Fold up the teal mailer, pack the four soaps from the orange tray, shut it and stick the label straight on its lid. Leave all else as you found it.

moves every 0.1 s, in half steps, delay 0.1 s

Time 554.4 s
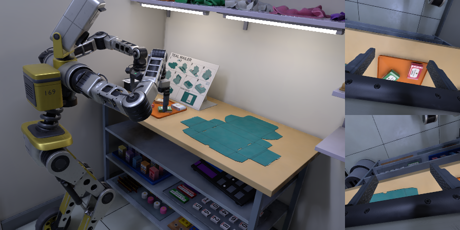C525 R493623539500600500434500575110e479597474 L466636612500600500434500575110e408576654

hold
R500496500e500496500 L500496500
R500484500e500484500 L500484500e500484500
R500468500e500468500 L500468500e500468500
R500454500e505464503 L500454500e500456500
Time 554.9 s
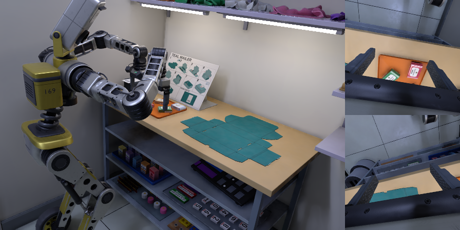C525 R493620539500600500434500575110e479596475 L466633612500600500434500575110e408575654

R500444500e510468511 L500444500e498452498
R500454500e507468507 L500452500e500458500
R500458500e502462502 L500460500e500460500
R500460500e500460500 L500460500e500458500
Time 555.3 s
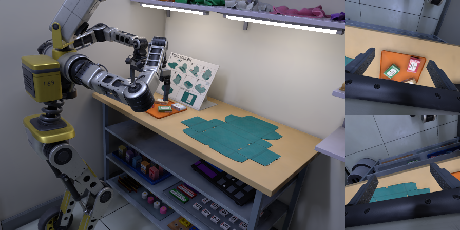C525 R493610539500600500434500575110e481589476 L466623612500600500434500575110e407565654

R500458500e500458500 L500458500e500458500
R500460500e500456498 L500460500e500460500
R500462500e498456498 L500462500e500460500
R500468500e493452493 L500470500e500464502
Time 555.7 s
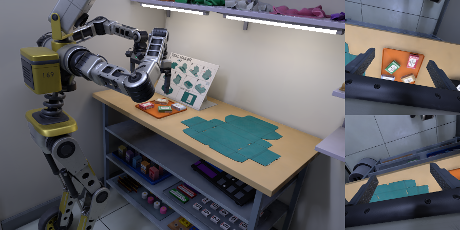C525 R493601539500600500434500575110e481580476 L466614612500600500434500575110e407557654

R500484500e490458489 L500482500e502476502
Re493478493 L500496500e500490502
hold
hold
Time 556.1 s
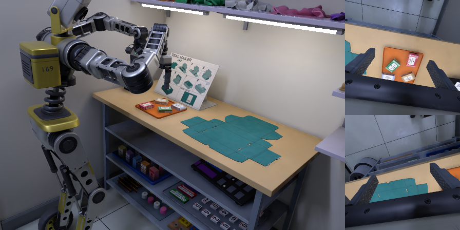C525 R493598539500600500434500575110e479572474 L466611612500600500434500575110e408551654

hold
hold
L505500505500500498500
L521508521499500494500e501516508
L545522548500500488500e499538518
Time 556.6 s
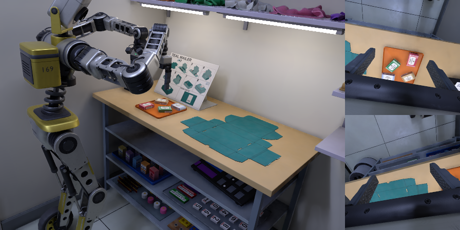C525 R493598539500600500434500575110e479573474 L466611612501600500434500575110e408551654

L564538580501498482500e501560524
L572554611507496479500e496578529
L564572636512494482500e488586530
L545586649516492488500e486588526
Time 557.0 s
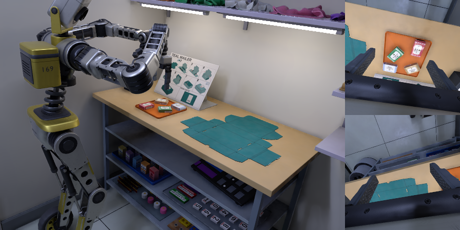C525 R493598539500600500434500575110e479572474 L478618628512599502433507574110e407563659

L521588647519492491500e481582523
L503580623518494497500e482566515
Re500500502 L494558586514494500500e485544510
R500500500 L494530543e491524505
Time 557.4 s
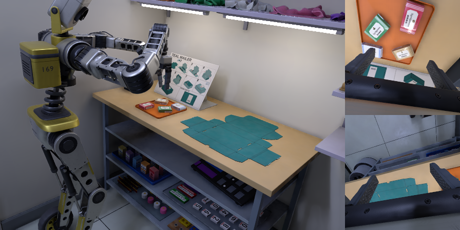C525 R493598539500600500434500575110e479572474 L484636657517598514430502571110e404580663

hold
hold
L500500498
hold
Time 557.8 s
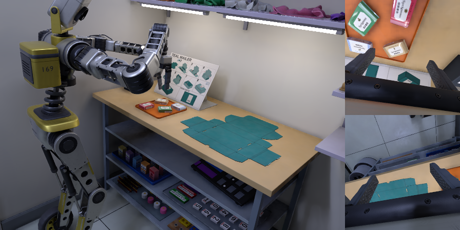C525 R493598539500600500434500575110e479572474 L483640663516597517428500570110e403583664

R489504510500500500482
R471510526e526530525
R452518547500498500460e536532543 Le500498502
R434526564500496500468e547526562
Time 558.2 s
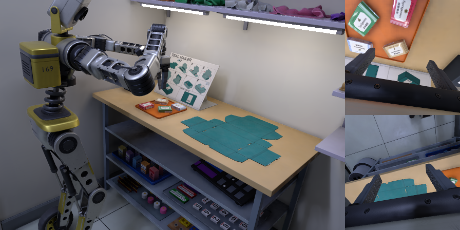C525 R490599541500600500434500575092e482575477 L483640663516597517429500570110e403583664

R422528574500496500460e556530583
R420528576e554522597
R422530574500498502477e548510598
R422530574e541494603
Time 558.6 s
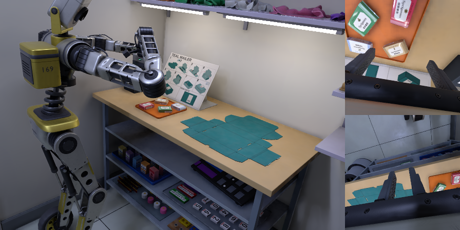C525 R475605555500600500432501573028e492581493 L483640663516597518428499570110e403582664

R422532574502498500495e535484604
R422532576502496500500e526472613
R427544569e518470600
R439566557500498502500e508490584
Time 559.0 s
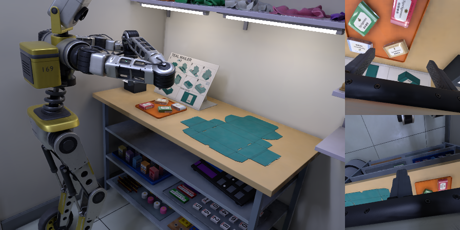C525 R459611571501600500430501572000e500578516 L483640663516597517428500570110e403582664

R456586543500498502500e499526565
R470600530502496502500e495556539
R479598521e493562521
R486582514e493550509
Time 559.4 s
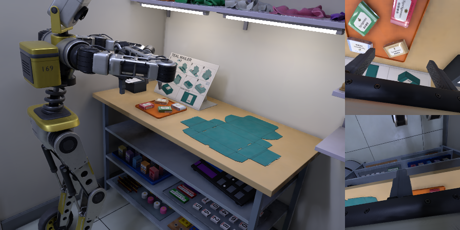C525 R449628580501600499429501570000e500581531 L483640663517597517428500570110e403582664

R491554509
R497526505500498502500
R498506502
hold
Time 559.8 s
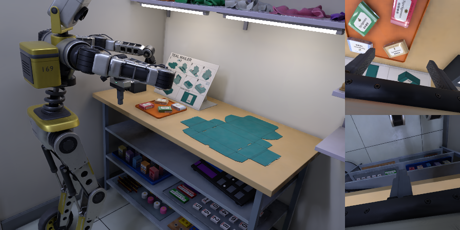C525 R446640582500600500428500569000e499589533 L483640663517597517429500570110e403582664

hold
B500500498
B500500493
B500500486
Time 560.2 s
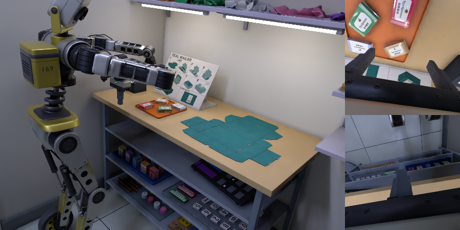C525 R446640582500600500428500570000e499589533 L484640662517597517429500570110e403582664

B500500477
B500500469
B500500462
R502500498 L502500498 B500500456
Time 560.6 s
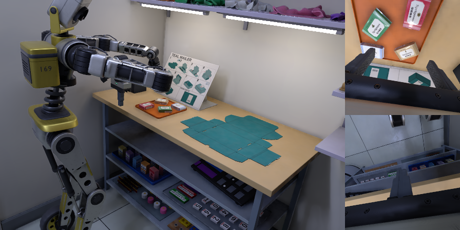C525 R448640577500600500433500575000e497589526 L491640654518597516434500575110e409582662

B500500449
B500500442
R500500500500502500500 B500500436
B500500432
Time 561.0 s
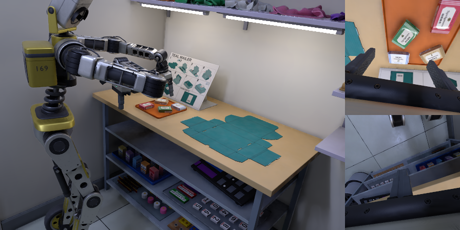C525 R450640566500600500446500584000e491589508 L504640635520597513447500585110e424582657

B500500427
L500500498500502500500 B500500423
B500500420
B500500418
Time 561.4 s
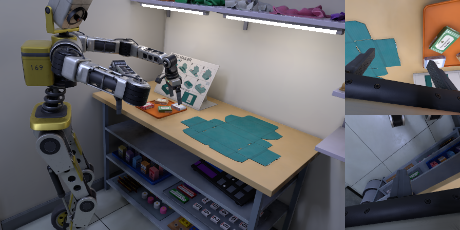C525 R450640551500600500467500594000e477589486 L518640606522597508467499595110e444582645

B500500416
B500500415
B500500415
B500500415
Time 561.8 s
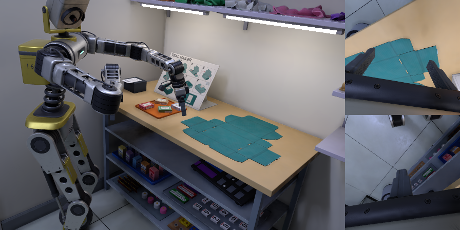C525 R445640534500600500491500600000e456589464 L525640570524597502492499600110e463582626

B500500416
B500500419
B500500422
B500500425
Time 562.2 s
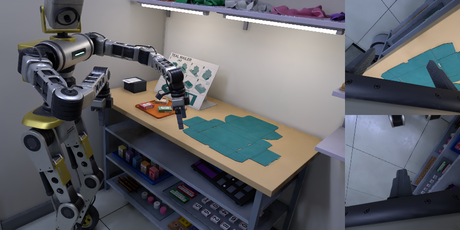C525 R437640518500600500516500599000e430589448 L523640535524597497516499599110e477582604

B500500428
B500500433
B500500439
B500500445
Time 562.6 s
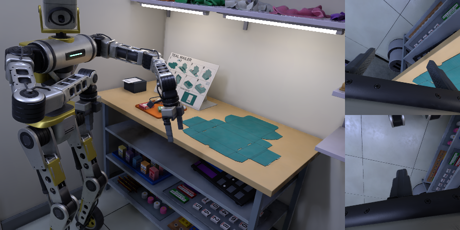C525 R427640508500600500536500593000e405589440 L515640506522597492536499593110e484582582

L502500502 B500500451
B500500457
B500500465
B500500472
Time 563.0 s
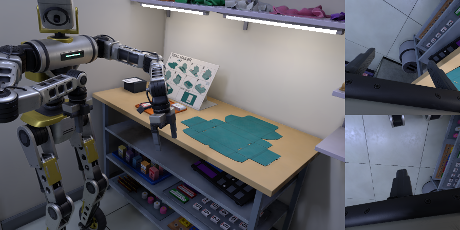C525 R419640501500600500548500587000e387589438 L506640487521597489549499587110e486582566

B500500480
R500500502 L500500502 B500500488
R502500502500498500500 L500500502500498500500
L502500502 B505500499
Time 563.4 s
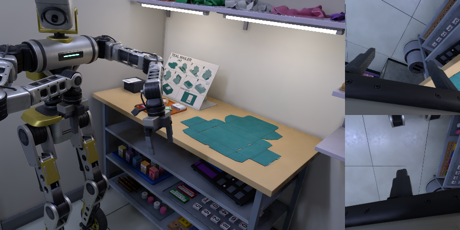C525 R416640500500600500553500585000e379589438 L502640481520597488554499584110e486582560

R500500500 B513500500
B523500500
B531500500
B540500500
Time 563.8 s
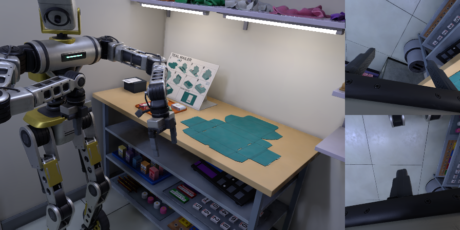C525 R421640496500600500552500585000e383589435 L508640477521597488553499585110e490582557

B547500500
B553500500
B559500500
L500500500 B564500500
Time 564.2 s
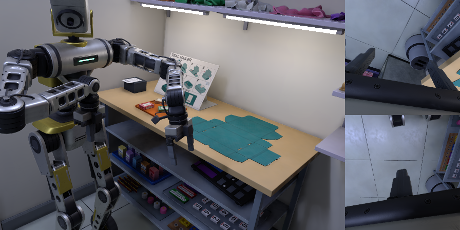C525 R438640484500600500552500585000e399589424 L524640465521597488553499585110e506582546

B567500500
B569500500
B571500500
B572500500
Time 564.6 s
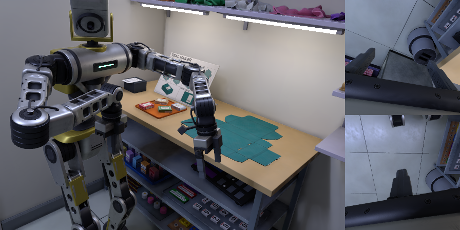C525 R461640467500600500552500585000e421589407 L548640448521597488553499585110e529582529

B571500500
B569500500
B565500500
B561500500
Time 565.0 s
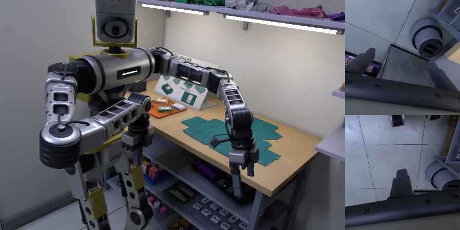C525 R486640449500600500552500585000e446589389 L572640430521597488553499585110e553582511

B556500500
B550500500
B543500500
B535500500
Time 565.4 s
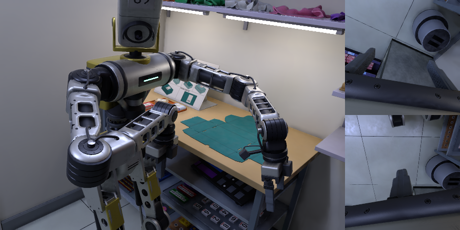C525 R505640435500600500552500585000e466589375 L591640417520597488553499585110e573582497

B527500500
B518500500
B509500500
B502500503
